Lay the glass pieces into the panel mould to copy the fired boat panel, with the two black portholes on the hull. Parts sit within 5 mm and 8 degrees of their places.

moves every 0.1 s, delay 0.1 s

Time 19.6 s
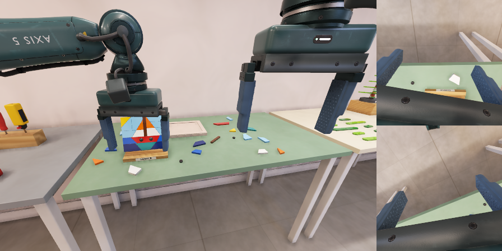C524 R531524299500600501400500505110e591488258 L468546320500600500400500506110e402502287 E502523

hold
R500498500 L500498500
R500491500e500491500 L500491500e500491500
R500483500e500482500 L500483500e500482500
R500476500e500477500 L500476500e500477500
R500473500e499477500 L500473500e501477500
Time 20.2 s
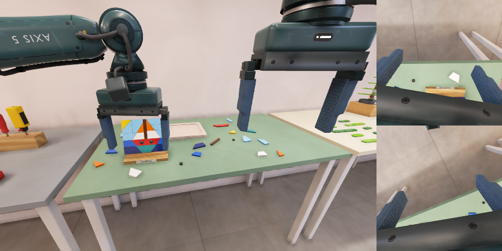C524 R531523299500600501400500505110e591488258 L468545320500600500400500506110e402502287 E502523

R500474500e499477500 L500474500e501477500
R500478499e500478500 L500478500e500478500
R500479500e500479500 L500479500e500478500
R500479500e500479500 L500479500e500479500
R500482500e500480500 L500482500e500480500
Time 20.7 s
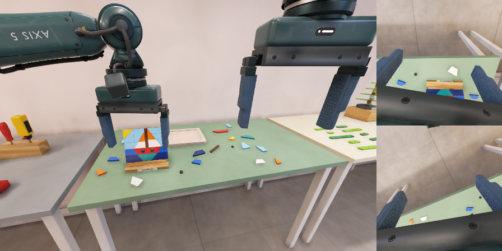C524 R531522299500600501400500505110e591488258 L468544320500600500400500506110e402503287 E502523

R500487500e502482500 L500488500e499482501
L500495500
hold
hold
hold
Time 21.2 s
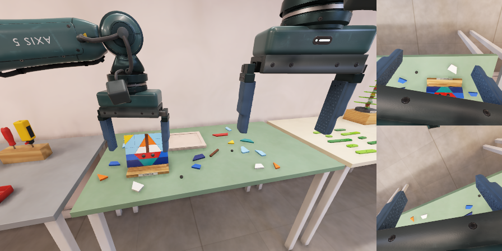C524 R531524299500600500400500505110e592488258 L468546320500600500400500506110e402502287 E502523

hold
L500499500 B501500500
B506498502
B514496505
B523493507
B531491510
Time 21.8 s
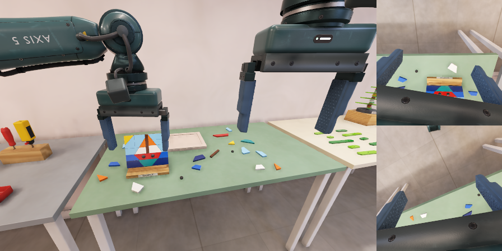C523 R531523299500600501400500505110e592488258 L468545320500600500400500506110e402502287 E502523

B539488513
B547486515
B553485517
B559483519
B562482520
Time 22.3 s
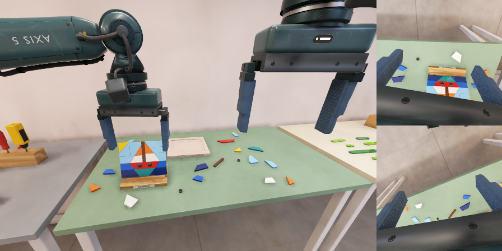C523 R531523299500600501400500505110e591488258 L468545320500600500400500506110e402502287 E502523

B566481521
B568481522
B568481522
B567481522
B566481521
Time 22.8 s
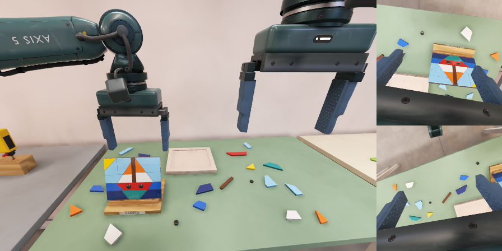C524 R531523299500600501400500505110e591488258 L468546320500600500400500506110e402502287 E502523

B565482521
B561483520
B556484518
B550485516
B542487514
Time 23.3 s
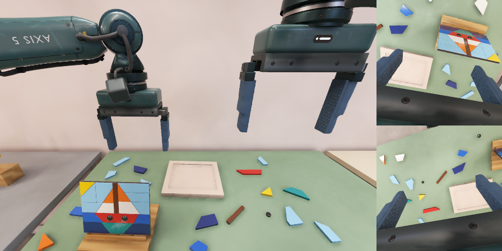C524 R531523299500600500400500505110e592488261 L468546320500600500400500506110e403502289 E502523

B535490511
B528492509
B519495506
B509497503
hold
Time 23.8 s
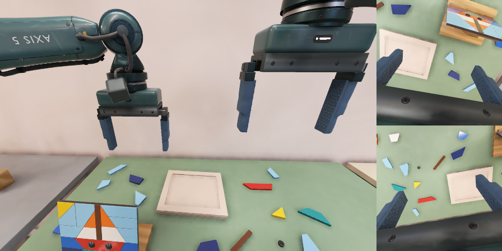C524 R531524299500600500400500505110e591488257 L468546320500600500400500506110e402502286 E502523

hold
hold
hold
hold
hold
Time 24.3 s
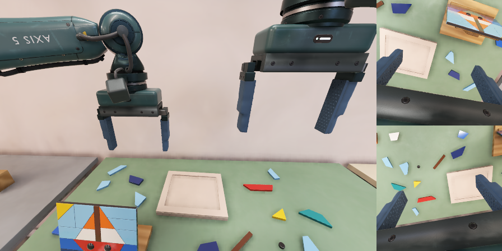C524 R531523299500600501400500505110e591488258 L468546320500600500400500506110e402502287 E502523

E499502
E491519
E479547
E467574
E462585
E468571
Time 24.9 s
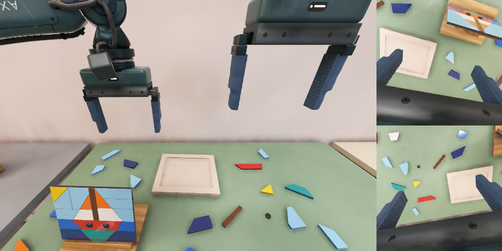C532 R526520302500600501400500498110e589484265 L461542318500600500400500499110e398499281 E498532

hold
hold
hold
hold
hold
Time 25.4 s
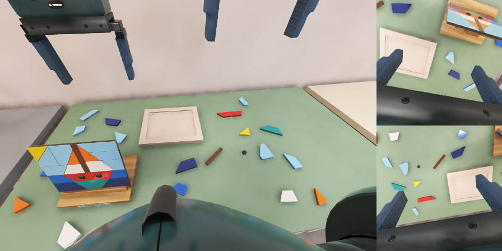C546 R517515307500600501401500486110e584479278 L451537316500600500401500487110e393493271 E492546

hold
hold
R498508500500504500460 L496506505500497500460
R495517501500508500460 L491512510500492500460
R492529502500513500460 L485521517500488500460
R489538503500517500460e496500504 L482529522500485500460
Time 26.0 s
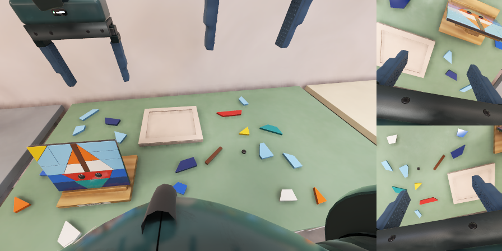C546 R516519307500600501400500494095e584479278 L449540319500600500402500480090e392495272 E492546

R487550503500522500460e495505512 L477539528500480500461
R485558503500525500466e492508518 L473545532500477500500
R484564504500527500500e487506518 L470550535500475500500
R483565504500528501500e479502516 L469551536501474500500
R483565503500529501500e473502517 L469551536501473500500
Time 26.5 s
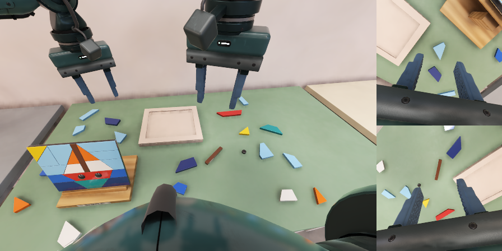C546 R508549309500600500407500537050e580481285 L435563335500600499417499444047e389503276 E492546

R483565503501529500500e467503519 L469550536501473500500
R483566504501530500500e460505520 L469551537501474500500
R483564504500529501500e455507519 L470549537501474500500
R484562504500528501500e459517524 L471548536500475501500
R485558505501526500500e470531531 L473545533500477500500
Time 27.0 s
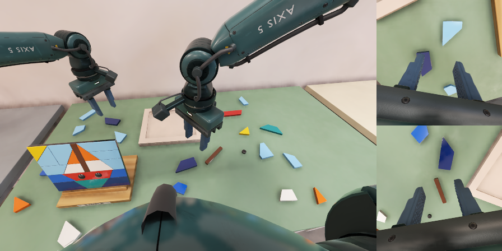C546 R499583311500600500439500579047e561484295 L419589354500600499453499412047e391517285 E492546

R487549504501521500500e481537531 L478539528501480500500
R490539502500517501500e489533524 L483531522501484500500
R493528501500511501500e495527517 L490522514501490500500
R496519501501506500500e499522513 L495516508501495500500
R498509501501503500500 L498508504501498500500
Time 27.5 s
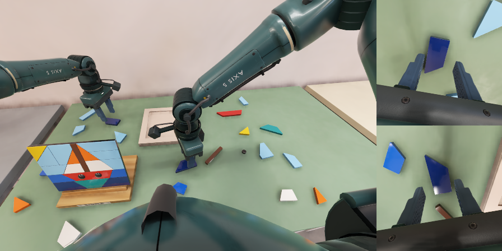C546 R494605312500600500466500594047e551500309 L410607365500600499480499402047e399531294 E492546

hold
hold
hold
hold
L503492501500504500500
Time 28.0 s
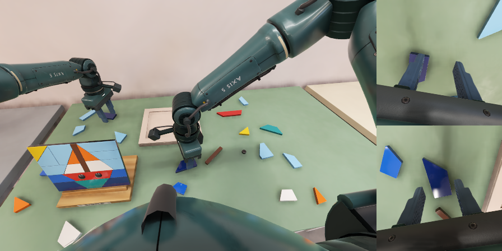C546 R493607313500600501467499595047e551503311 L409608366500600500481500402047e399533294 E492546

L506483502500508500500
L510474502500512500500
L512470502500516500500
L513468502500517500500
L513468502500517500500
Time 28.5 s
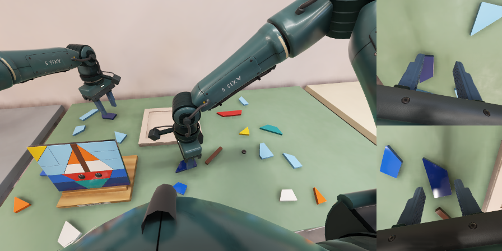C546 R494606313500600501467499594047e551503311 L414597367500600500462500407047e400528294 E492546

L513468502500517500500
L513469503500517500500
L511476502500514500500
L507486501499510500500
L504493501
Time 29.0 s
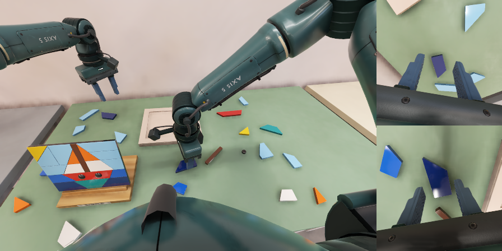C546 R493606313500600501467499594047e551503311 L420582368500600500438500422047e404521295 E492546

hold
hold
hold
R500506500
R500513500500499500500e499512506
R499515500e501517508
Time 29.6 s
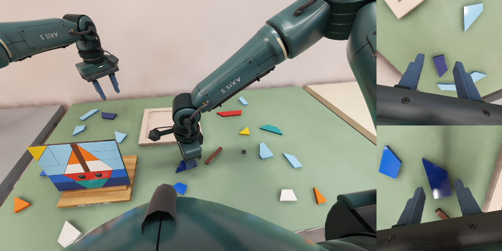C546 R494608313500600501467499594047e551503311 L421581368500600499436499423047e405521295 E492546

R499513500e502516507
R500510500e500510504
R500507500e498504502
hold
R500501500500500500478
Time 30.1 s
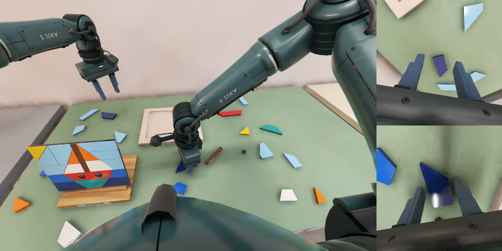C546 R493614313500600501466499594047e551510314 L421581368500600499436499423047e405521295 E492546

hold
hold
hold
R500498500
R500492500
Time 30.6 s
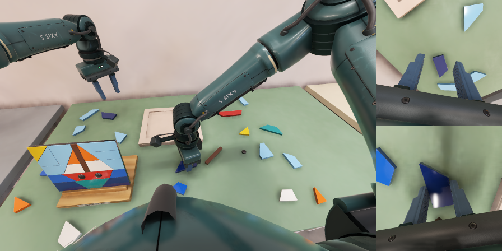C546 R493614313500600501466499594034e550510314 L421581368500600499436499423047e405521295 E492546

R500484502 L499501500501500501500
R500477510500502500500 L494505502502497503500
R500474520500504500500 L489511504504492505500
R501478532500507500500 L483521507506487509500
R501483541500509500500 L476529510508483512500
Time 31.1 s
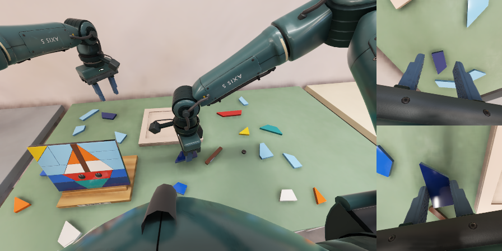C546 R493604319500600501470499595034e555506312 L417584369494600503442499419047e404521295 E492546

R501491546500510500500 L473534511508480515500
R501497546500510500500 L471535511507479516500
R501504543500509500500 L473532511506480515500e516524511
R501508537501507500500 L477529509504483514500e519530511
R501512526501505500500 L484523506503488510500e515527509
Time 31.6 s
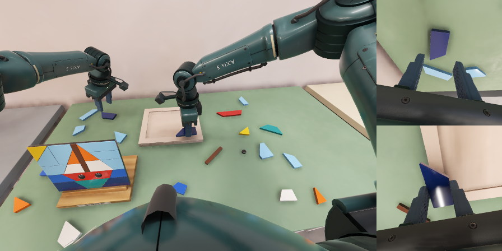C546 R494601342500600500487500599034e556511314 L403601375466594509474499403047e408529298 E492546

R501512515501503500500 L491516503501493506500e512518504
R500508506 L496508501
hold
R500500499500500500500
L500500500
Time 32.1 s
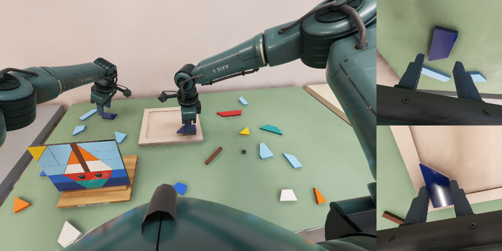C546 R494605347500600501491499600034e554516316 L400607376458591506483499401047e414538301 E492546

hold
hold
R499500500 L500503500
R498502501 L500507501
R498503501 L500510501
R499503500 L500511500
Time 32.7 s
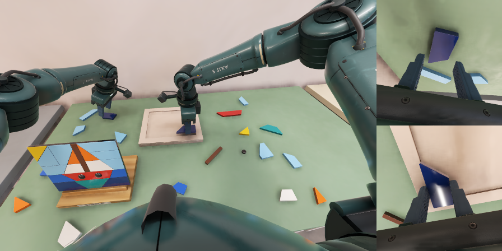C546 R494606347500600501491499600034e554516316 L400609377458591506483499401047e414539301 E492546

R499506500 L500510500
R500510500 L500509500
R501508500e503509502 L500507500
R501504500e505508502 L499504500
hold
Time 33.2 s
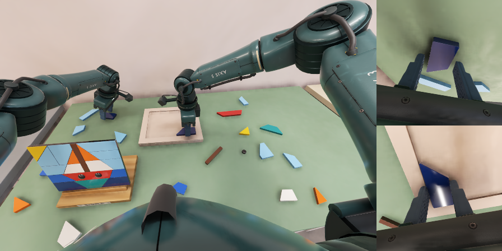C546 R494609347500600501491499600034e554519317 L400614376458591506483499401047e415542301 E492546

R500500500500500500510 L500500500500500500479
R500500500499500500505
hold
hold
R500499499 L500499500
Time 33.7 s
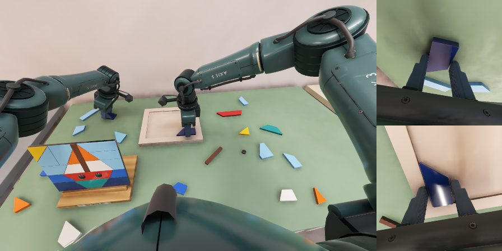C546 R494609347500600500491500600039e554520317 L400614376458591506483499401034e416542301 E492546

R500492499 L500492500
R500485498501501500500 L501485499500498500500
R499481488501503500500 L507481493501491500490
R497481476500506500503 L515483485500482499500
R496486468500508500500 L523485479500471498500
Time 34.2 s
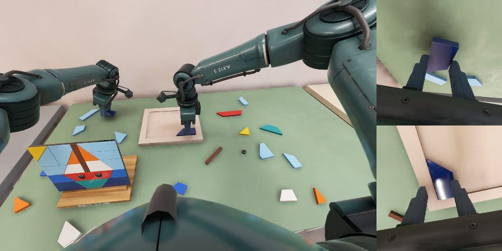C546 R494603344500600501494499600040e556517316 L402608374458591504492500400034e414539301 E492546

R496491464500509500500 L529488476500463498500
R496496463499509500500 L530490476500460498500
R496498463499509500500 L530492476500458498500
R495499463500509500500e493484493 L529494478501456499500
R496500463500509500500 L529496480501457500500
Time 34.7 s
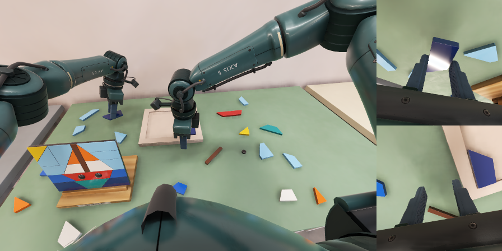C546 R491600325500600501510499599042e556508313 L416602362468592477558500418034e419536302 E492546

R496502463500509500500 L528497481500458499500
R496503463499509500500 L528497483500458499500
R496505464499509500500 L526497485500458500500
R496506465500509500500 L525498487500459500500e487493496
R496509465500509500500 L525499488500460500500
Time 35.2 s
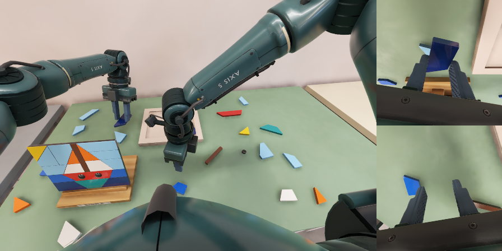C546 R489601305500600501527499596042e550501310 L431601353493592462598500482034e418536302 E492546

R496511468500508500500 L525499489500460500500
R497512476500506500500 L524499490500460500500
R499511486e485500497 L524499491500459500500
R500507494499501500500e493500499 L524501492499459499500
L524501493499459499500
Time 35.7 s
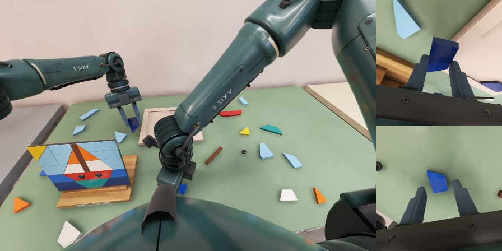C546 R488607293500600501536499593042e540499308 L444600347520593468585500553034e407532298 E492546

L524502494499460499500
L524503494499460499500
L523504496499460498500
L522504497500463498500
L519506498500468499500
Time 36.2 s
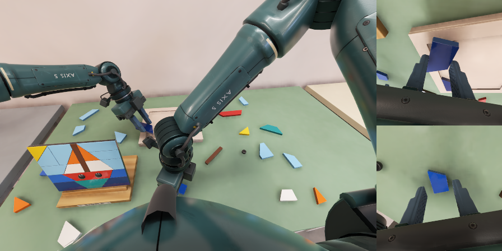C546 R488607293500600500537500593042e539499308 L457602344539591489528500596034e396529292 E492546

L515505500500475499500
L510507501499482499500
L506507501499488499500
L503505501500494499500
L501502500
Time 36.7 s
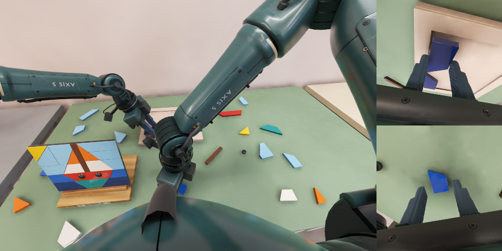C546 R488607293500600500537500593042e539499308 L463605344542591503492500600034e394526290 E492546

hold
hold
R500506500 L500502500
R500512499 L501505500500500499500
R500514499 L501509500
R500512500501500500500 L500510500e502503502
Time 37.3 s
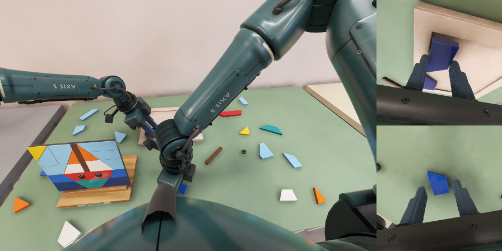C546 R488609293500600500536500593042e538501308 L463607344543590503492500600034e394527290 E492546

R500508500 L499507500
R501506500
L499501500
R500501500500500500478 L499501499500500500510
L499501499500500500505
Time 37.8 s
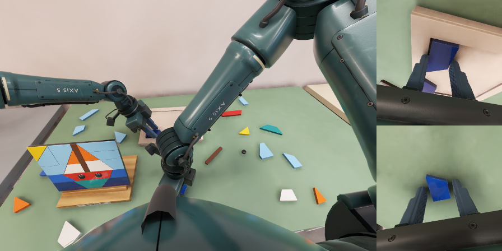C546 R488614292500600501537499593042e535503309 L463610344543590503492500600034e395528291 E492546

hold
hold
R500498500 L500499500
R500492500 L500492500
R500485502 L498485500
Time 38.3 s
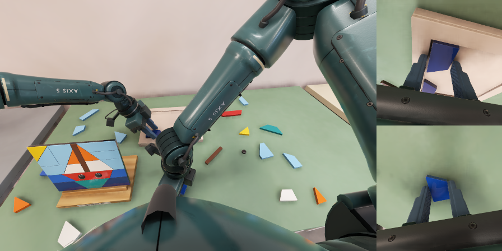C546 R488614292500600501537499593028e535503309 L463610343543590503492500600039e394528291 E492546

R501480511500498500490 L487483496500500502503
R503479522500495500500 L473487491499501503500
R504483530499493500500 L459494486498501505500
R504487534500493500500 L449499484498501506500
R505491535500493500500 L444502484498501506500
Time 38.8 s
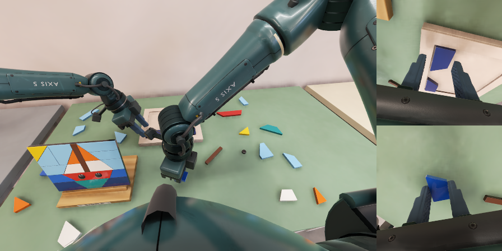C546 R489604301500600501531499595028e545500309 L453603340539592502492501600042e388523285 E492546

R505493536500492500500 L443504483498501507500e473505472
R505495537500492500500 L443504484499501507500
R505495537500492500500 L443505483499502508500e477509472
R505497537501492500500 L443504482499502508500e478510470
R505498537501492500500 L444504481499501508500
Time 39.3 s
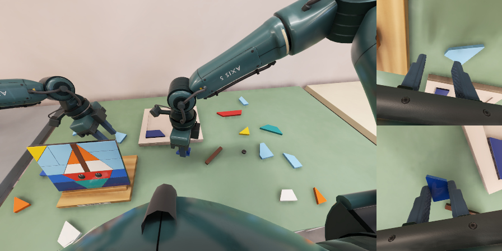C546 R492600320500600500517500599028e555505312 L423605332528596500494502600042e374525270 E492546

R505499538500492500500 L444504479500501509500e482511469
R505501538500492500500 L445503477500502509500
R505502538500492500500 L447502473500502509500
R505503538501492500500 L450501470500502510500
R505506537501493500500 L460501469500501509500e489511463
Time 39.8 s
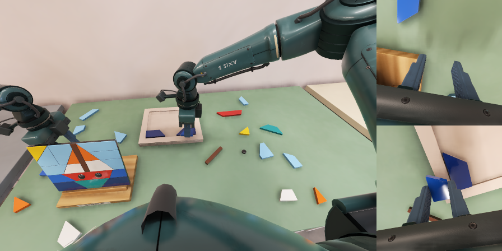C546 R495600340500600500502500600028e558513315 L393606320513599499497501600042e364530252 E492546

R505509535501493500500e492516506 L470501471500501507500
R503510525500494500500e493512504 L483504477500501505500
R502509515 L492506484
R501506507 L497505492500500502500
hold
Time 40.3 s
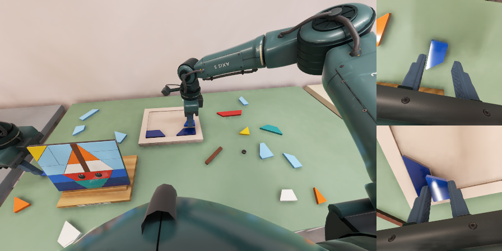C546 R497604355500600500492500600028e555520317 L379608307501600500499500600042e360534237 E492546

hold
R500500500
R500500500500499500500
R499501501497499500500 L501503500
R498502501495500499500 L501506500
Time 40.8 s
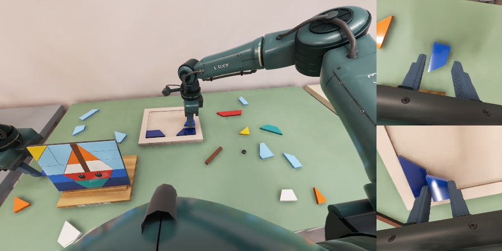C546 R497605356499600501491499600028e555521317 L379608306500600500499500600042e360534236 E492546

R498503501495500499500 L500509500
R499503501496500500500 L500510500
R500506500497500500500 L500509500
R500509500 L500508500
R500508499 L500506500
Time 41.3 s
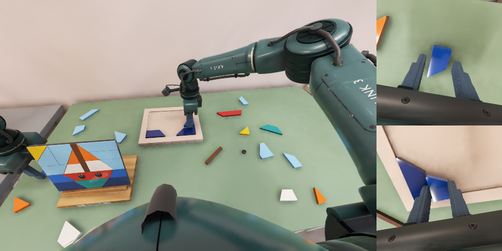C546 R496607356500600492491508599028e552525318 L379613306500600500499500600042e360535237 E492546

L500504501
R501500499
R501500500500500500510 L500500500500500500478
R500500500500500500505
hold
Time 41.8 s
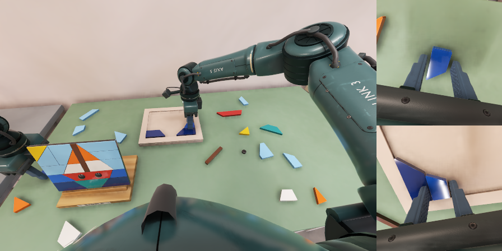C546 R496609356500600493491507599037e552526318 L379614306500600500499500600034e360535238 E492546

hold
R500499500 L500499500
R500492500 L500492500
R503485500500501500514 L501485502
R515482500501503497500 L508482512501499499500
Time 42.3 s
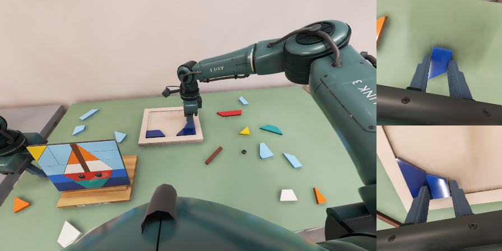C546 R496606356500600493491507599033e553525318 L379612306500600500499500600028e360535238 E492546

R529484499501505494500 L517484523500498497500
R543488500501507492500 L528487534500498497500
R552492500501508490500e531490493 L538491540501497497500
R557495499501509489500e531495494 L545494539501497497500
R557497498501509489500e532501494 L548496536
